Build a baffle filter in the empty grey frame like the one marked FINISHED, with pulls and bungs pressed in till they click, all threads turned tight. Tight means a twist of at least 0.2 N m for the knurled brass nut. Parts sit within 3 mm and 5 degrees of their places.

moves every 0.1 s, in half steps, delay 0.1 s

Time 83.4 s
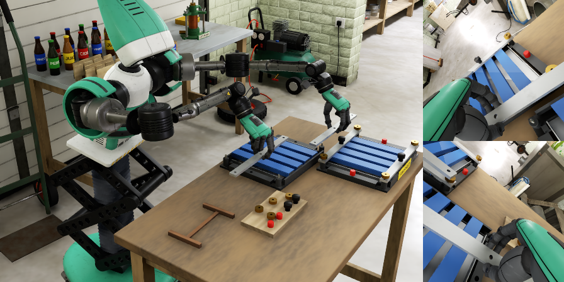C527 R534714640500600500577500436020t515530624i523565625m506565625r490543556l478542551e456663594 L605710681500600500423500564020t515471624i524436625m506436625r490457556l478458551e520675747

R484504608
R484504608
R485506605
R488506594
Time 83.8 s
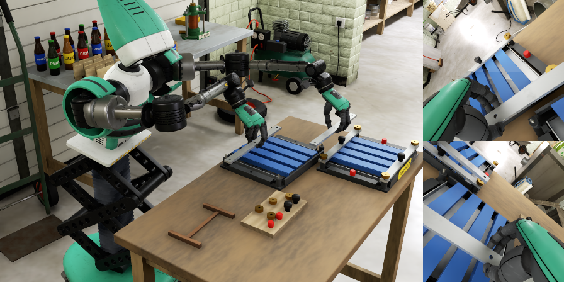C527 R531715663500600500577500436020t515530624i523565625m506565625r490543556l478542551e465663609 L605710681500600500423500564020t515471624i524436625m506436625r490457556l478458551e520674747

R490510580e521502566
R491514552
R495514525500498500500
R497508508
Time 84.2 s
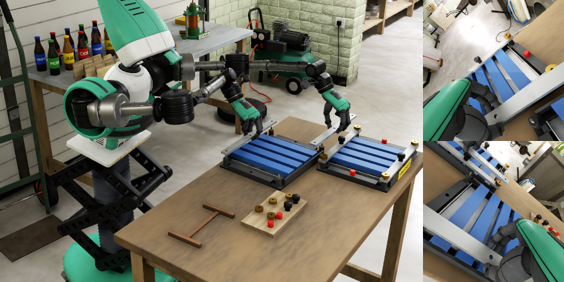C527 R529718681500600499577500436020t515530624i523565625m506565625r490543556l478542551e469665623 L605710681500600500423500564020t515471624i524436625m506436625r490457556l478458551e520675747

R499502503500500500500
hold
hold
R500502500501500502500
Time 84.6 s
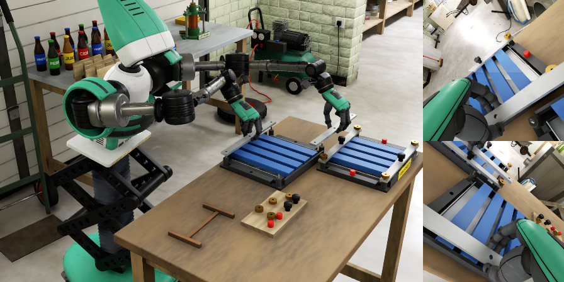C527 R529719682500600499577500436020t515530624i523565625m506565625r490543556l478542551e470665623 L605710681500600500423500564020t515471624i524436625m506436625r490457556l478458551e520675747

R500506500502502504500
R500506500
R498506501
R498508501
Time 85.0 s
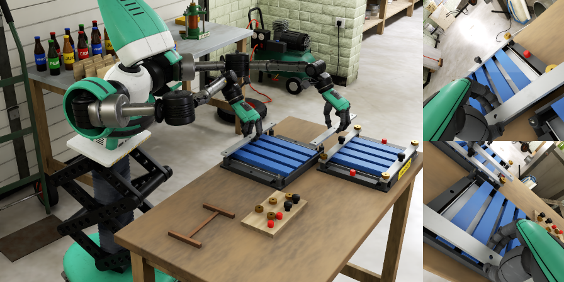C527 R529721682498600500576502436020t515530624i523565625m506565625r490543556l478542551e470666624 L605710681500600500423500564020t515471624i524436625m506436625r490457556l478458551e520675747

R498510501t503522492i498489496m500489496
R500512500t501508498i499496499m500496499
R500512500t500501500i501500500m499500500
R498506501t500501500i500499500m500499500
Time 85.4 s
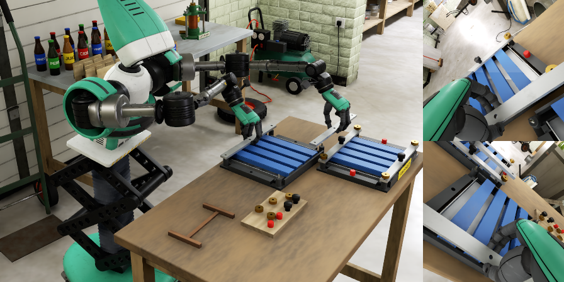C527 R529723682498600500577502436021t515529624i523565625m507565625r490543556l478542551e470668624 L605710681500600500423500564020t515471624i524436625m506436625r490457556l478458551e520675747

Ri500499500
Rm500499500
hold
Rt500500499i500503500m500503500
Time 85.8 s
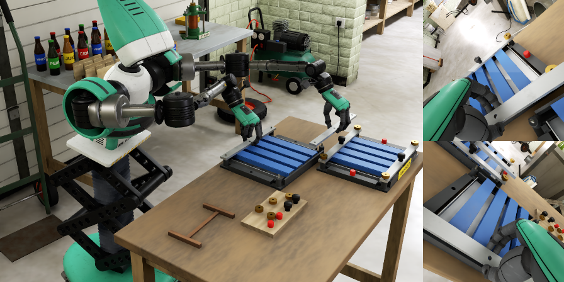C527 R529724682498600500576501436024t514527625i523565625m506566625r490543556l478542551e470668624 L605710681500600500423500564020t515471624i524436625m506436625r490457556l478458551e520675747

Rt500495499i500507500m500506500r500498502l500499502
Ri500508500m500507500r500499504l500499503
Ri500508500m500506500r500497504l501498506
Rt501499500i501506500m500505500r500499505l500499504
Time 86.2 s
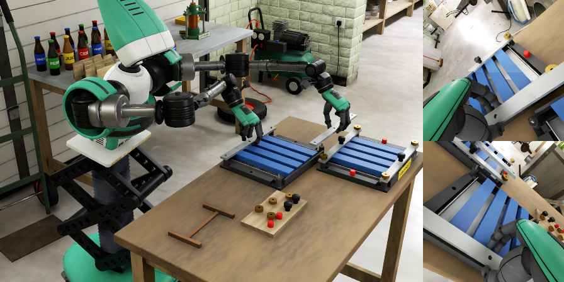C527 R529724682498600500577501436033t514523624i523571625m506571625r490542559l478540553e470668624 L605710681500600500423500564020t515471624i524436625m506436625r490457556l478458551e520675747

Rt501501501i501505501r500500504
Rm500502501r500500504l500500502 L497498499
Rm500500501r500500502 L491500491
R499500498i500502501m500498501r500500502l501500502 L482502482
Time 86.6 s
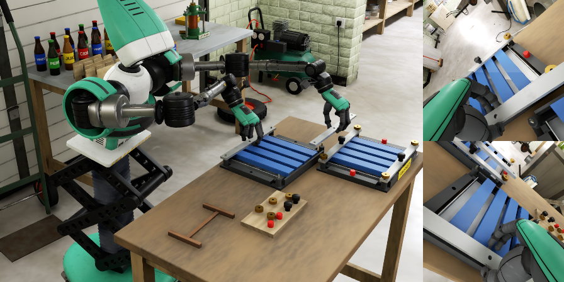C527 R529724682498600500577501436036t515523625i524574625m506574625r490540564l478539557e470668624 L604710681500600500423500564020t515471624i524436625m506436625r490457556l478458551e520675747

R499490498m500497500r500500502 L464504465
R499478494499498503500t500499500i500499500m500498500l501500502 L445506447
R499464471500492500500i500496500 L432506434
R498460445500486500500i500496500 L424506429e499500498
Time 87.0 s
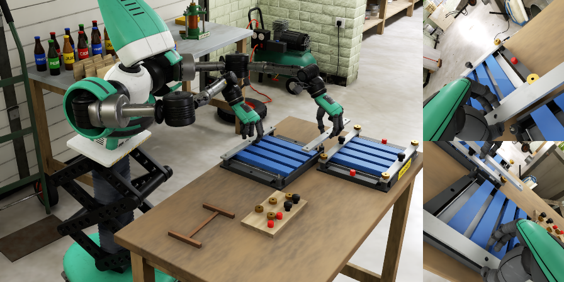C527 R529721681497600500577502437036t515523625i524575626m506572625r490540566l479539559e470667623 L595712672500600500423500564020t515471624i524436625m506436625r490457556l478458551e520676749

R499472417500482500500 L420508425e499498494
R499486399500478500500 L420510425e502500483
R499496390500478500500e449496398 L428514432e503504480
R499498390500478500500e443498404 L441514443498500501500e502504478
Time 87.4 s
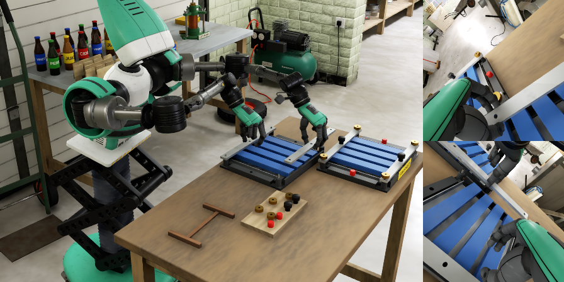C527 R529716662498600499586501449034t515522625i524572626m506572625r490540566l479539560e464664606 L578715656500600500423500564020t515471624i524436625m506436625r490457556l478458551e520676747

R497498391500476500500e435504410 L461516464
R498498393502476499500e433510420 L479516482
R498500393502478499500e431510428 L492510493
R499500390500478500500e428510436
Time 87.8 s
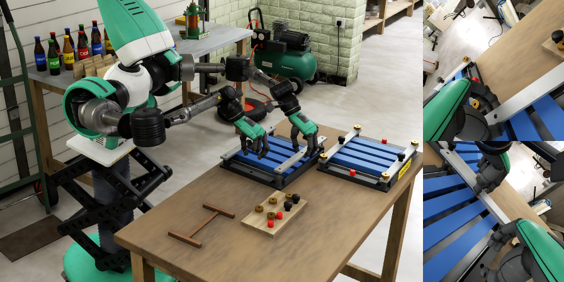C527 R529716638498600500593502464034t515522625i524572626m506572625r490540566l479539560e450665586 L571718649500600499423501563020t515471624i524436625m506436625r490457556l478458551e521677744

R499498390499478498500e428510445
R499498390499478498500e430512453
R497498391500476500500e438512463
R500498392500476500500e444512471
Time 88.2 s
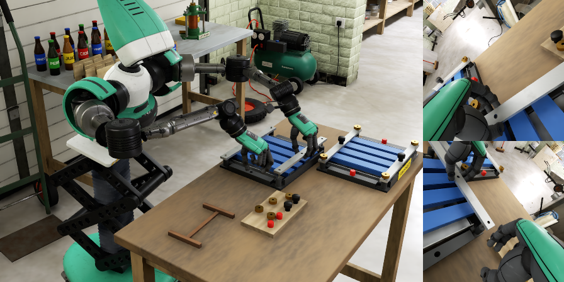C527 R528716614499600499598501481034t515522625i524572626m506572625r490540566l479539560e435667574 L571718648500600499423500564020t515471624i524436625m506436625r490457556l478458551e521677743

R499498390499478498500e452510478
R498500393499478498500
R497508404500478500500
R498518420500482500500
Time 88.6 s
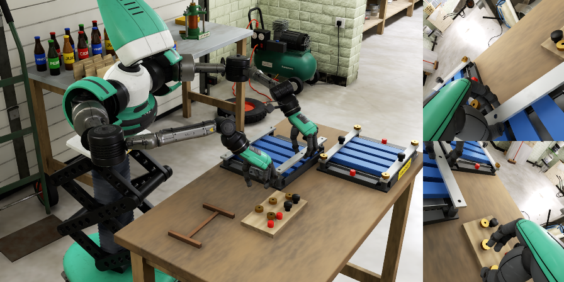C527 R528716591499600499600501498034t515522625i524572626m506572625r490540566l479539560e424669569 L571718648500600499423500564020t515471624i524436625m506436625r490457556l478458551e521677743

R499522451499488498500
R499522480
R498512496
hold
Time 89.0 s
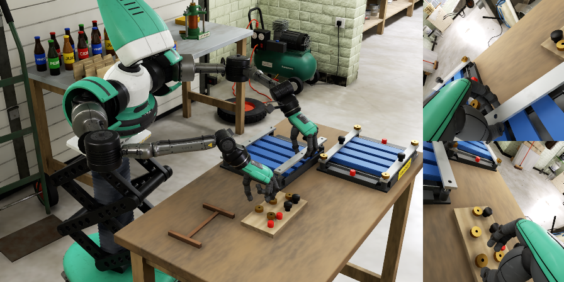C527 R528721582499600500600501506034t515522625i524572626m506572625r490540566l479539560e422673568 L571718648500600499423500564020t515471624i524436625m506436625r490457556l478458551e521677743

L498498501
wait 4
R501498502
hold
hold
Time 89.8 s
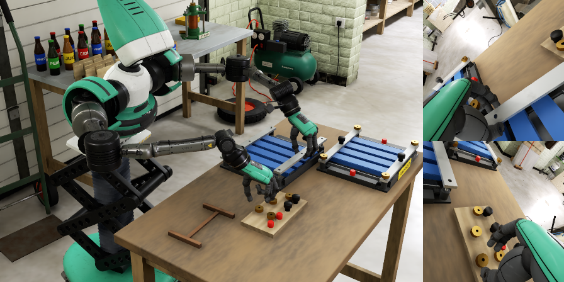C527 R528721582499600499600501505034t515522625i524572626m506572625r490540566l479539560e422673568 L571718648500600499423500564020t515471624i524436625m506436625r490457556l478458551e521677744

R498498501
hold
R499504498 L500500500
R499514498500498500500 L500504500501502497500
R500524500 L500508500
R500530500 L500508500
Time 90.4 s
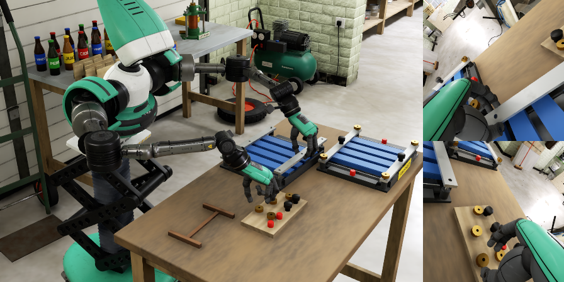C527 R528722582499600499600501506034t515522625i524572626m506572625r490540566l479539560e422674568 L571719648501600500423501564020t515471624i524436625m506436625r490457556l478458551e521678744

R500530500t500506500i500493500m500495500 L500506500
R498522501 L500508500
R498512501t500506500i500493500m500495500 L498510501t501485496i499507498m500508497
Rt500505500i500495500m500495500 L498514501t499500500i500501500m500501500
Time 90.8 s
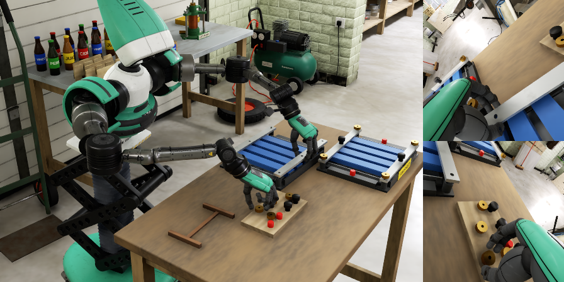C527 R528729582499600499600501506024t515527625i524566626m506567625r490540566l479539560e422676568 L572722648501600500423501564020t515471624i524436625m506436625r490457556l478458551e520679744

R500500500t500503499i500497499m500498499 L498510501t500499500
Rt501512496i499493498m500495498r500500498l500500498 Li500501500m500501500
Rt502522492i498490496m500491496r500500497
Rt502526490i498487495m499488495l500500497 L500498500
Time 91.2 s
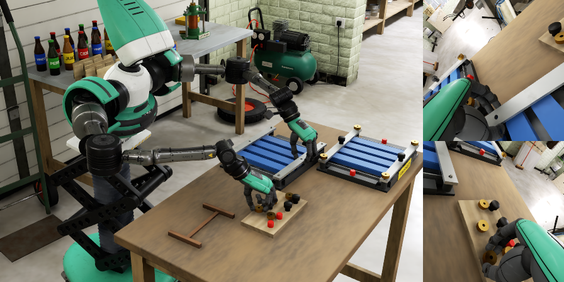C527 R528729582499600499600501506018t515531624i524562625m506565625r490540565l479539559e422676568 L571724648501600500423501564024t515473625i524435625m506435626r490457556l478458551e520679744

Ri498486495r500500497
Rt503525490m499486494r500500497l501500498 Lt500496499m500502499
Rt503526490i497486495r500500497l501501498 Lt500495499
Rt503526489r500500497l501501498 Li500502499
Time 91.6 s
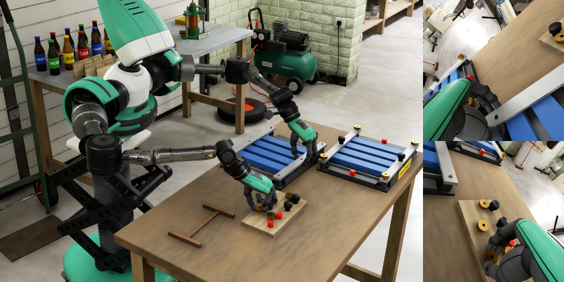C527 R528729582499600499600501506016t515532624i524561625m505564625r490540562l479539556e422676568 L571724648501600500423501564023t515473625i524435625m506435626r490457556l478458551e520679744

Rt503527489r500500497l500500498 Lt501494499m499503499
R498492501t503526489l500500498 Lt501500499i500496500m499496499
R498482501r500501497l500500498 Lt501501499i499495500m499495499
R498464501t503525490i498487495l500501498e502482499 Lt500502499i499495500m500495499
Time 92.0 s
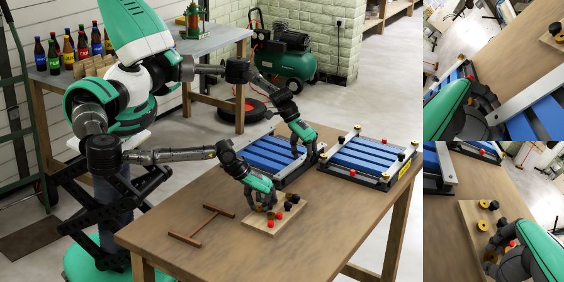C527 R528729582499600499600501506016t515532624i523561625m505564625r491540559l479540553e422676568 L571724648501600500423501564024t515473624i524434625m505434625r490457556l478458551e520679744

R500444500e500474500 Lt500502499i500499500m500498500
R495424507500494500500t503524491i498487496m500487495r499501499e497474499 Lt500503500m501499500r500501502l500501502
R484412517500484500500e490474498 Lt500502501m501500501r500501504l500501503
R464428535500476500500t502523491i498488496m500488495r499502499l500501499e477480494 L498494501r500503505l501502506
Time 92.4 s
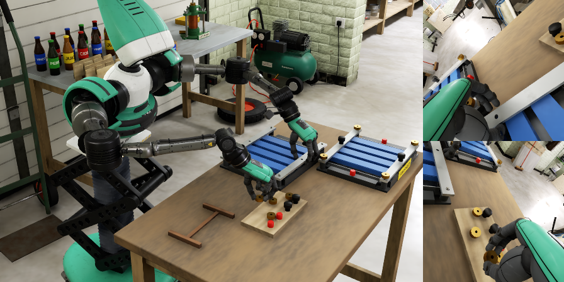C527 R528717582500600499600500508016t515532624i524562625m505564625r490541557l479541552e421672568 L571723648501600500423501564030t515475623i524430625m506430625r490457556l478458551e520679744

R447454555502474499500t501521492m501489495 L498480501i500499500r500501506l500501504
R434480568501472502500t501519493i498489496 L491468487500504500500t500501500i500498500m500499500l500500503
R430494573501472502500t501518494i498490497m500490496 L481458465500514500500r500499503l500500502
R428500574501472502500 L469462442500522500500r500500502
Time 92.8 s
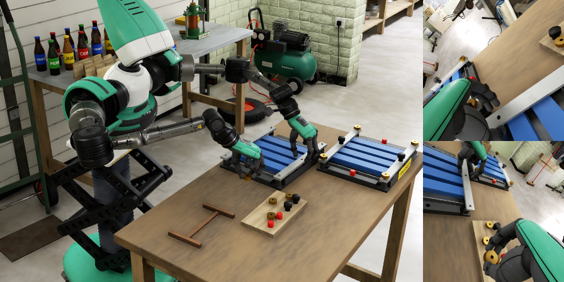C527 R518706593500600499596500527016t515532624i524561625m506564625r490543556l478542551e415669566 L571720648501600500424501565032t515477624i524430625m506429626r490459563l478460557e521678743

R428500574503472501500m499491496e461500494 L456478421500528500500
R429500576503472501500t502518494i499491497e463498494 L448492410500532500500r500501501l501500501e500494435
R429500576503472501500e467500497 L448498405500532500500e494496429
R433502571501474502500t502522492i498489496m500490496 L448498405500532500500r500500501e490500424
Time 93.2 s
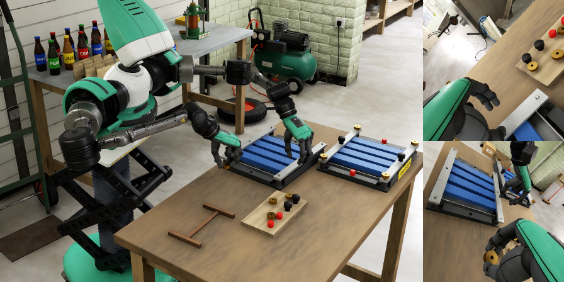C527 R502706609500600499589500546016t515531624i524561625m506564625r490543556l478542551e406670564 L562715631501600500439500579034t515477624i524429625m506429625r490460565l478460558e521677731

R439506561501476502500t502523491m500489495 L446500406500532500500l500501501e483502421
R456512546503482501500t502524491i498488496m500488495 L448500405499532498500e478502419
R475514526502490499500t503525491 L448498405497532499500e471500414
R489514513t503525490i498488495 L451506411498532501500e465504417
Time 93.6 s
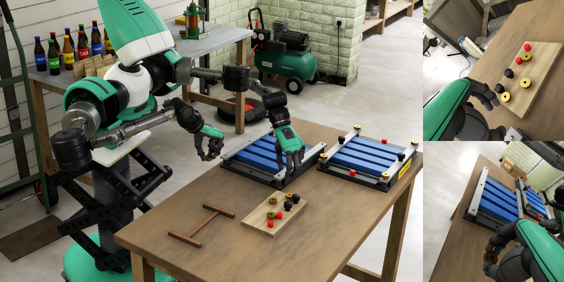C527 R490707622500600500580500561016t515532624i524561625m506564625r490543556l478542551e401670564 L551715611501600500460500592034t515477624i524429625m506429625r490460566l479461560e517676713

Rt503524491 L457514423500528500500e461504421
Rt502522492i498489496m500489496 L469522446499520498500
Ri498490496 L483520473497512499500
L496518493
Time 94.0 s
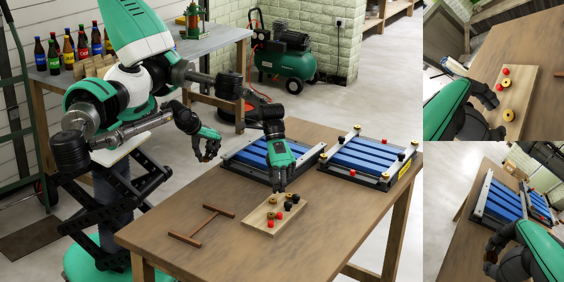C527 R489709623500600500579500562016t515532624i524561625m506564625r490543556l478542551e400671564 L542718594501600500479500598034t515477624i524429625m506428625r490460566l479461560e510677697

Rt503521492 L500508500
hold
L500500500
Rt503524491i498488496m499487494
